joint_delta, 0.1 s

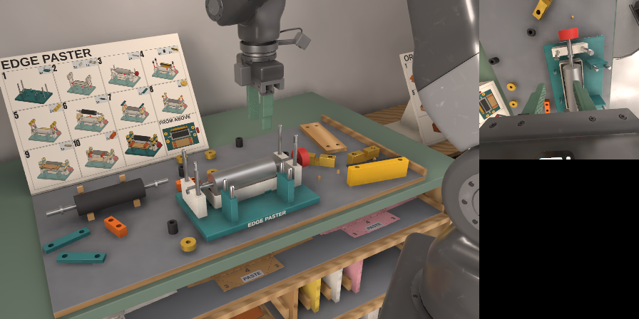R joints 20 34 90 0 56 107, 482 -219 982, 0 1 -100, -80 60 0, 46. Torso joints 486. Base. Camera 122 483 1319, 44 -76 -48, -87 -49 -4

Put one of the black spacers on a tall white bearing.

R559517453495528474489
